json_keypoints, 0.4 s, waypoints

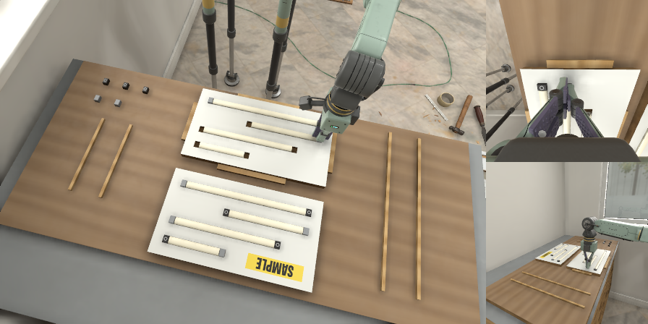R 569 355 60, 0 0 -100, 100 8 0, 0. Base. Camera 971 246 737, -36 -9 -93, -31 95 3
{"arm": {"points": [568.9, 354.5, 179.6, 559.2, 353.9, 59.5, 579.1, 355.6, 59.6]}, "base": [0.0, 0.0, 0.000]}

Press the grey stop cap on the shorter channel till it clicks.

{"arm": {"points": [568.8, 354.5, 161.4, 558.7, 353.7, 41.4, 579.2, 355.4, 41.4]}, "base": [0.0, 0.2, 0.000]}
